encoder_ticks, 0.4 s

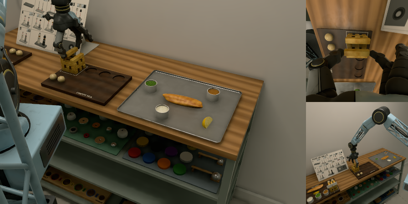R joints -14 45 -10 93 9 42 20, 786 85 982, 2 -1 -100, 94 -35 3, 75, tips 0 -50 176, 30 113 166, 0 48 178, -30 113 166. Torso joints 607. Camera -404 -406 1600, 80 8 -60, 10 -99 1
1892,2562,1937,3104,2153,2520,2281,75,0,-50,176,30,113,166,0,48,178,-30,113,166,607

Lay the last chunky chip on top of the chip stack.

1894,2563,1939,3105,2155,2515,2279,60,0,-48,176,30,113,166,0,45,178,-30,113,166,607
